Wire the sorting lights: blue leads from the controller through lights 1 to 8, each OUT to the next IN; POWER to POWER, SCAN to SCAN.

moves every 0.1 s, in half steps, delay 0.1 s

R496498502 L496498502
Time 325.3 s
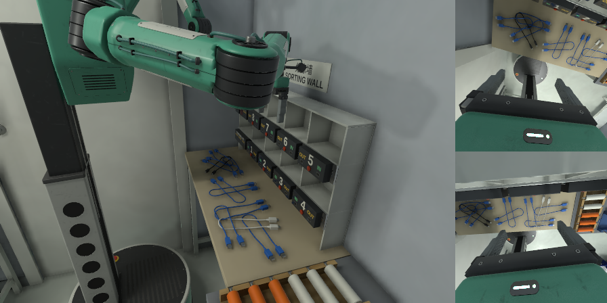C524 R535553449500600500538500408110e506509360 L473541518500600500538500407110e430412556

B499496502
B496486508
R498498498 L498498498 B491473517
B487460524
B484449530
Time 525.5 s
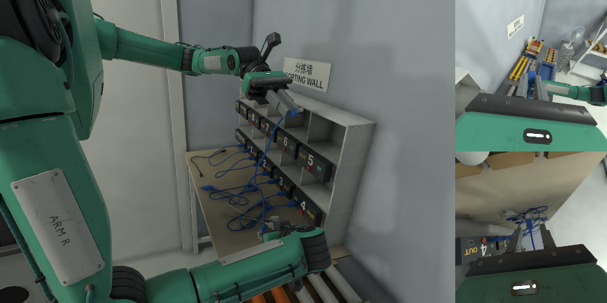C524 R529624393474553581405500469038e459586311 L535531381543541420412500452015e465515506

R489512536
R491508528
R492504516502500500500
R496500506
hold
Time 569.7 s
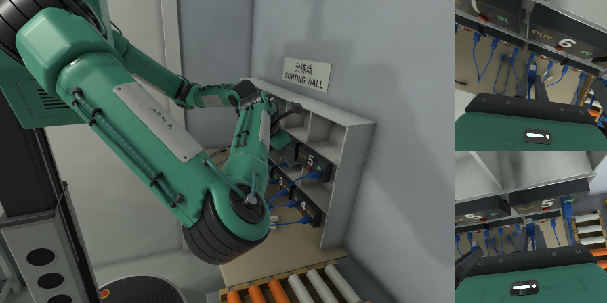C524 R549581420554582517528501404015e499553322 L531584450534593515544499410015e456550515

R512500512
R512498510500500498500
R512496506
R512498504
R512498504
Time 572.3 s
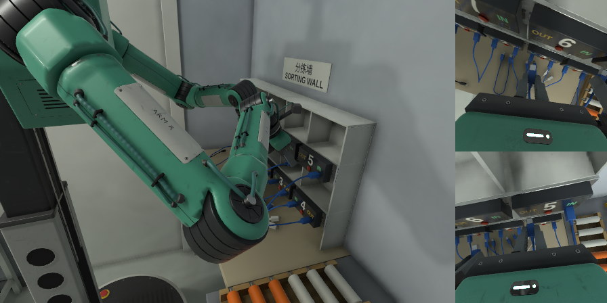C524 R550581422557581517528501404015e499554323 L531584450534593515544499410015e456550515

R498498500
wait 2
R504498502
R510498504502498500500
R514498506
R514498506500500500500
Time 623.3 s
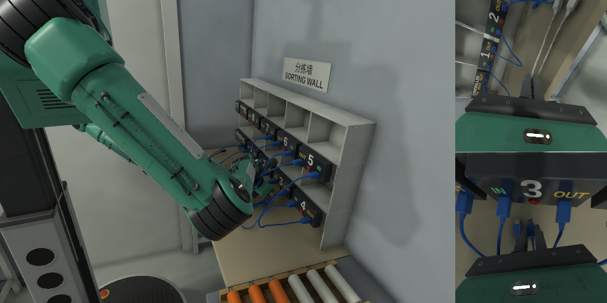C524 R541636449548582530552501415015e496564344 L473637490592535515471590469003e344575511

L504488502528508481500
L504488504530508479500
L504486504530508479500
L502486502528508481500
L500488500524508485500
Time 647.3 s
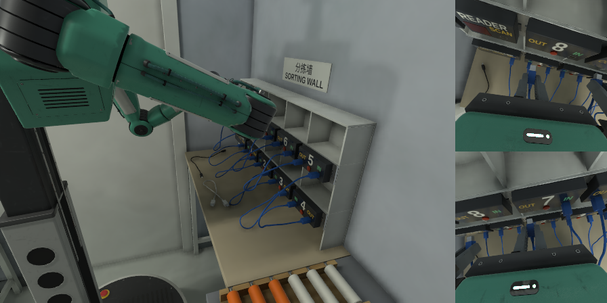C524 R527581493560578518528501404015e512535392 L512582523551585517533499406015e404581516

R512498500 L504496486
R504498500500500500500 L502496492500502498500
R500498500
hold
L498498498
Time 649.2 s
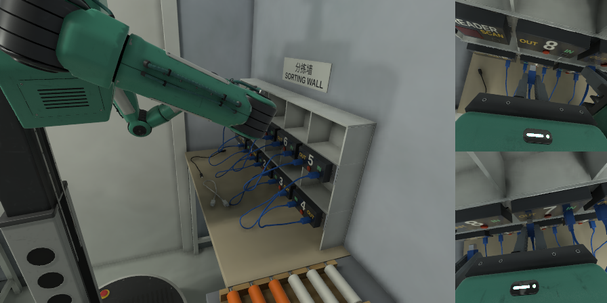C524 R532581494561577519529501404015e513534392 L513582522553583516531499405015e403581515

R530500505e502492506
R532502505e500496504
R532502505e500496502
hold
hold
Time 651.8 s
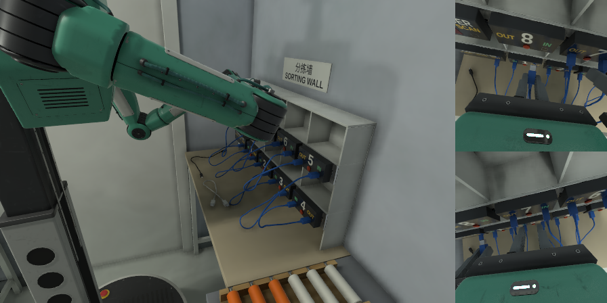C524 R529575479554583513522501403026e517533379 L517581508556582516529499404015e408583508

R500502482 L530502495
R498500494498502502500 L518502504
L508498504
R498498496
hold
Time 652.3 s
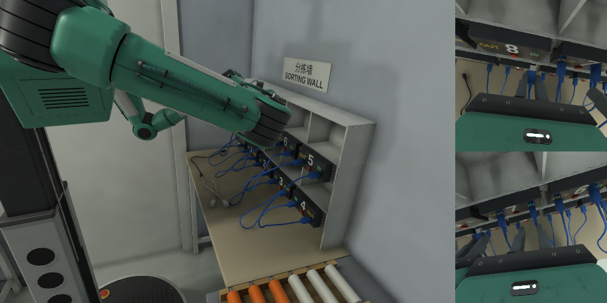C524 R529575475552585511519501402026e518534377 L523582507556582516529499404015e412582508

hold
hold
hold
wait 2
L504500502500500502500
L510500506500500504500
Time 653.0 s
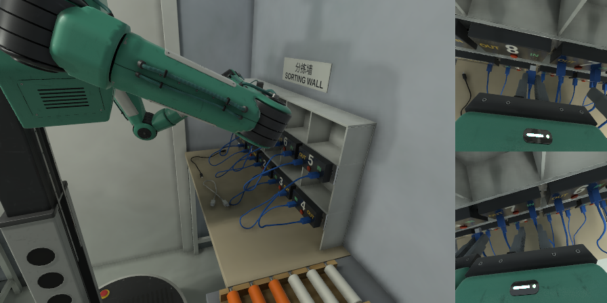C524 R529576475552585511519501402026e518534377 L523582507555582516529499404015e412582508

L514500506
L514498504500500502500
L512498504
L512498504
L512498502
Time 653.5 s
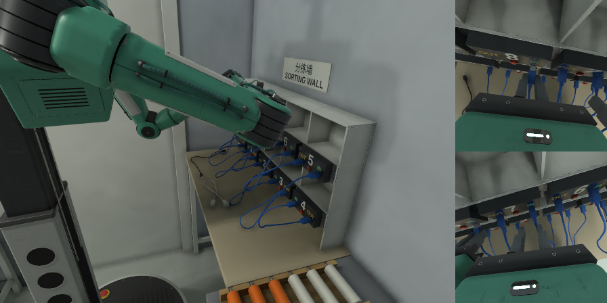C524 R529576475552585511519501402026e518534377 L527582509553583515529499404015e416581508

L514498504
hold
hold
hold
hold
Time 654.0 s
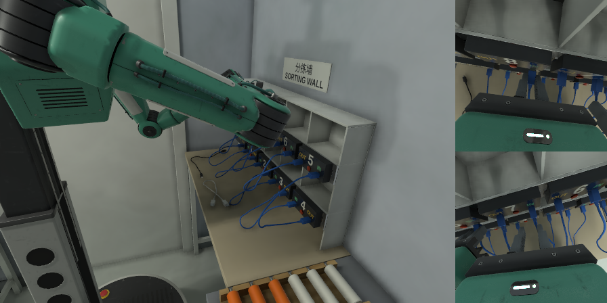C524 R529575475552585511519501402026e517534377 L528582509553584515529500404015e418580508

L512498504
L520498506
L524500507
R502500500 L528500509
L526500507
hold
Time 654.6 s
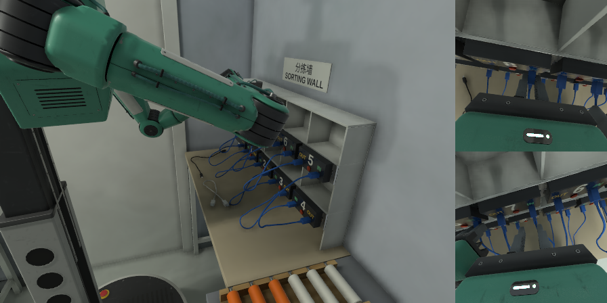C524 R528575475552585511519501402026e517534377 L530582510552584515529500404015e420579508

hold
L514500506
L508500502
L502498500
L496498498
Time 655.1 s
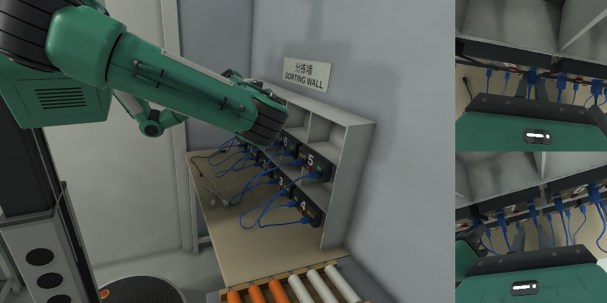C524 R529575475552585511519501402026e518534377 L530582510552584515529500404015e419580508

L496498498
hold
hold
hold
L496498498500500498511
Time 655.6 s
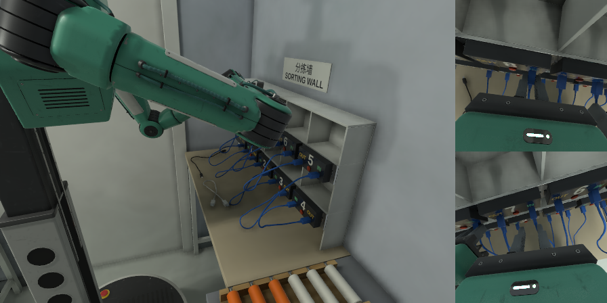C524 R529575475552585511519501402026e518534377 L530582510553583516529500404015e418580508

hold
hold
hold
L498496498
R498502494500502500500 L498490496
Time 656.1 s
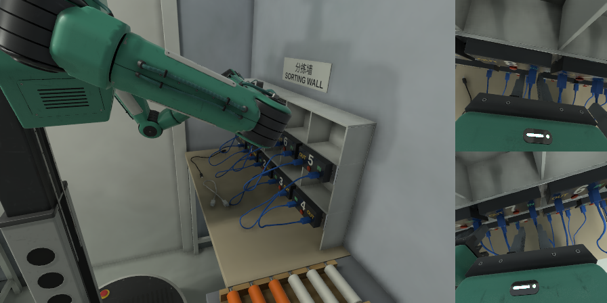C524 R529575475552585511519501402026e518534377 L529582510554583516529499404026e418580508

R496504490500506500500 L496480496
R494508486500512500500 L496470494
R492510482500516500500 L498468492
R492510484500512502500 L502482490500500498500
R496506490500506502500 L506502490500502498500
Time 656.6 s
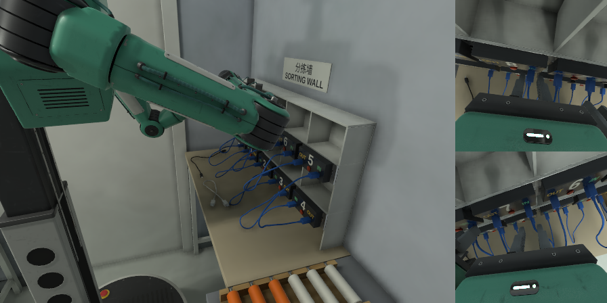C524 R528578472552585506511501401026e516536377 L529577509554583515529499404026e420579508

L504508492
R500500498500502500500 L502502496
hold
hold
R496492496500502502500 L494492498
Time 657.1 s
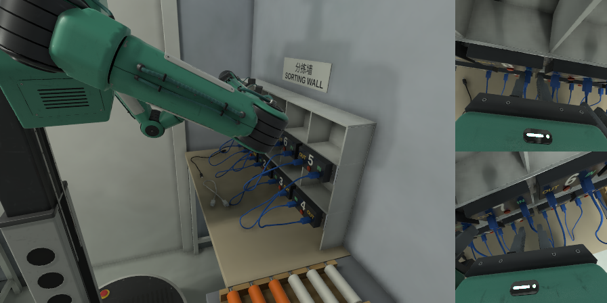C524 R528578472552586505509501400026e516537377 L530578508555582515528499404026e420579508

R494486492500506504500 L488484496
R492480486500512508500 L480472492500498502500
R490476482500514510500 L476464491
R492478484500514508500 L480466490500498502500
R494484488500510506500 L486478492
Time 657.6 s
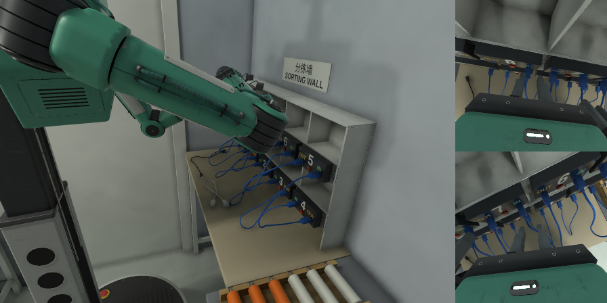C524 R526574469547588501500501400026e516537377 L526572507554583515529499404026e421579508

R496490494 L492490494500500502500
L496496498
R498498498
hold
hold
hold
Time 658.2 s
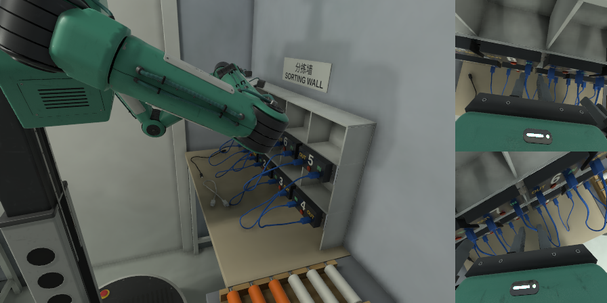C524 R526573468545589500497501400026e516537377 L525571506553584515529499404026e421579508

B500501503
B501502513
B502503528
B503504543
B504506555
B505507565
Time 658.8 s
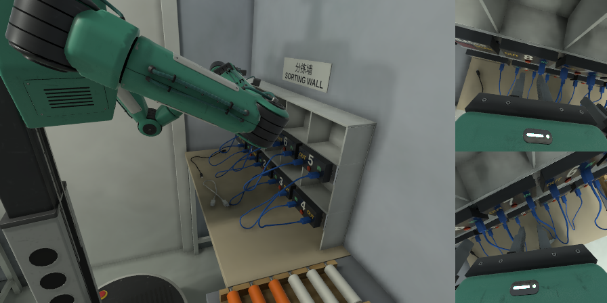C524 R520573482545589504507501400026e520537394 L516571520551584521538500407026e410579513

B505508571
B505509575
B505509576
B505508572
B504507566
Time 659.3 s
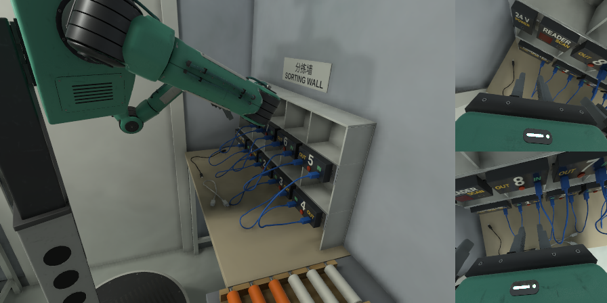C524 R498573519542589515532501405026e520537434 L483571554544584533561499420026e383579520

B504506556
B503505545
B502504531
B501502516
hold
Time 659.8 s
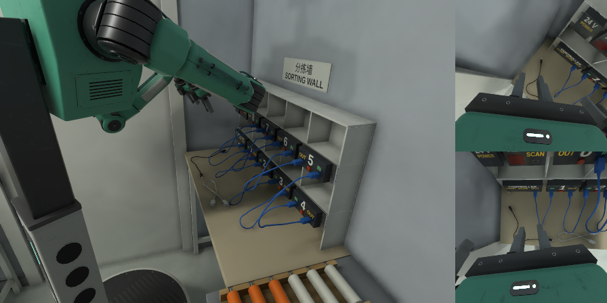C524 R478573538539589522548501412026e516537455 L458571571538584540573499432026e368579520

hold
hold
hold
hold
R498498498
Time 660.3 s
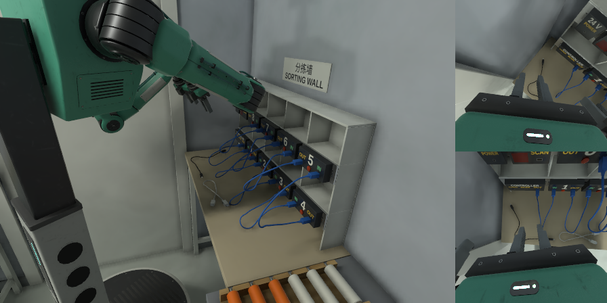C524 R478573538539589522548501412026e516537455 L459571571538584540573499432026e368579520

hold
hold
R502502496500504502512 L506510498
R504506496498508506500 L514528502
R508514494494514510500 L528554505
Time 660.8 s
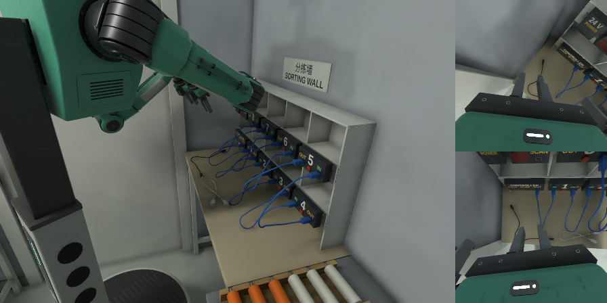C524 R479574538538590521545501411038e516537454 L460573571538584540573500432026e368579519

R512520494492518514500 L540576509502502498500
R514524492492522516500 L550592509
R514522492492526518500 L554596509
R512520492494526520500 L556596509
R510518494494526520500 L558596509502502498500
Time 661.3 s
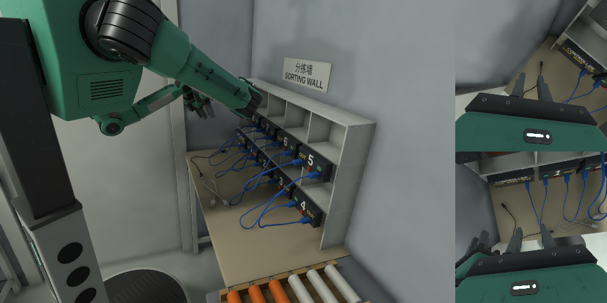C524 R482580537526596508527501404038e514542452 L473597574538583540573499431026e371581515

R510516494496524520500 L558594509
R506516496496524518500 L558594509
R506514496498524518500 L560596509502500498500
R506514496498524520500 L558594507
R506512496498524520500 L546586505
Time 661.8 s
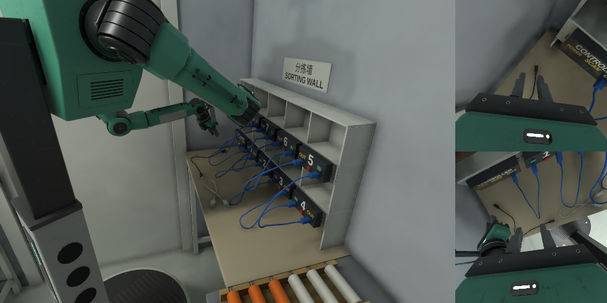C524 R484584536509600501505500400038e512547450 L488622577539582541572499431026e383579512

R504508498500524518500e500508492 L532578503
R500504498500518512500e500506494 L516554502
R500502498500510508500 L504532500
R498500498500504504500 L500514498
R498498498502502502500
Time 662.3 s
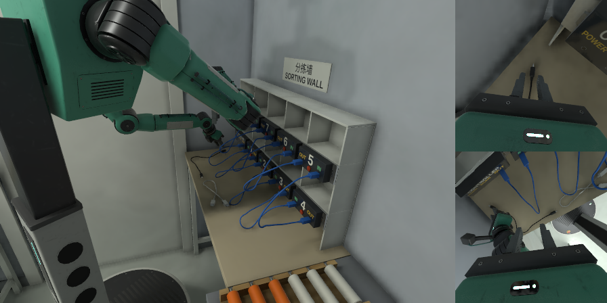C524 R485586536499600500491500400038e512549448 L493636577540582541572499431026e389577512

hold
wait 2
L498498500
hold
R496498500 L498498500
hold
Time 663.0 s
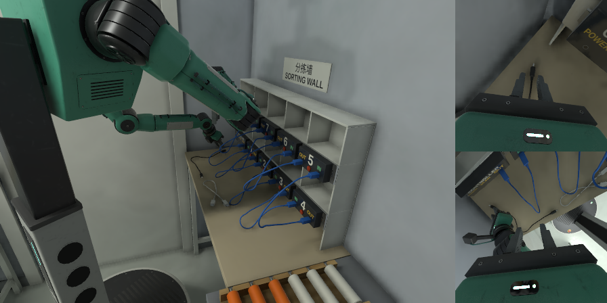C524 R485586536498600501491500400038e512549448 L493636578540582541572499431026e389577512

hold
hold
L502506500
L506514504
L510522506500498500500
L512528508500496500500
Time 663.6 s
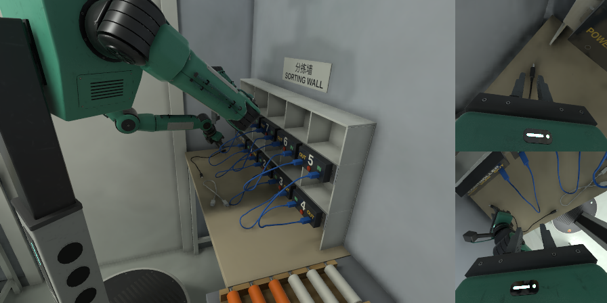C524 R485586536498600501491500400038e512549448 L494638578540582541572499431026e392576512

L512526508
L510520510
L506516510
L506512508
hold
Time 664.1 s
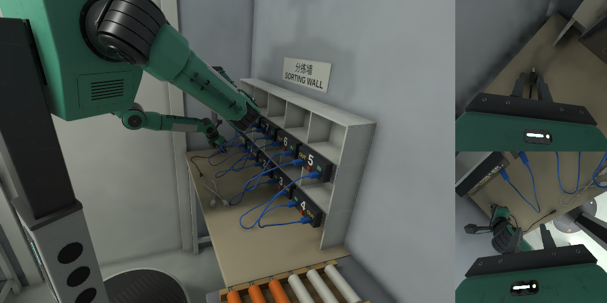C524 R485586536498600501491500400038e512549448 L497645581539582541573499432026e398572514

hold
hold
R500500500 L500504500500498500474
hold
hold
